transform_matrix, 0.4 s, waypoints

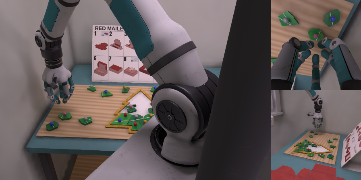R 619 -62 884, 0 0 -100, 100 -8 0, 24, tips 0 -20 147, 20 -6 147, 12 17 147, -12 16 147, -19 -6 147. Base. Camera -73 354 1412, 51 -67 -55, -80 -60 0
matrix: 0.083 0.997 0.003 0.619 0.997 -0.083 -0.001 -0.062 -0.001 0.003 -1.000 0.884; gripper: 0.024; thumb: 0.000 -0.020 0.147; index: 0.020 -0.006 0.147; middle: 0.012 0.017 0.147; ring: -0.012 0.016 0.147; little: -0.019 -0.006 0.147
base: 0.000 0.000 0.000

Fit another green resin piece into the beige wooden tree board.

matrix: 0.083 0.997 0.003 0.613 0.997 -0.083 -0.001 -0.058 -0.001 0.003 -1.000 0.832; index: 0.020 -0.007 0.147; middle: 0.011 0.016 0.147; ring: -0.011 0.015 0.147; little: -0.018 -0.006 0.147
